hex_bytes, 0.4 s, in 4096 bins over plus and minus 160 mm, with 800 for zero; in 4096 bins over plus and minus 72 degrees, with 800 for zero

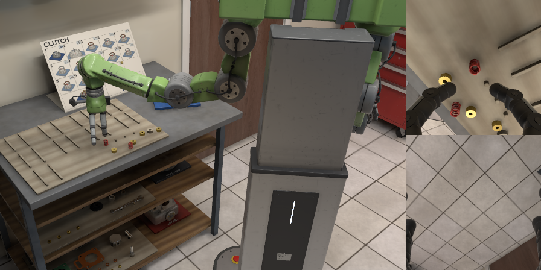R 632 890 1520, 0 100 0, -100 0 6, 126, tips 18 -74 147, 18 74 147, -18 74 147, -18 -74 147. L -348 895 1366, 0 100 0, -19 0 98, 126, tips 18 102 130, 18 -104 128, -18 -26 146, -18 26 147. Base. Camera 976, 2 55 83, 100 -3 0

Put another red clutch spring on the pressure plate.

8008008008008008000008008008008008008008008008008008008008057F98578058007FD000800800800800800800800800800800800800800800800
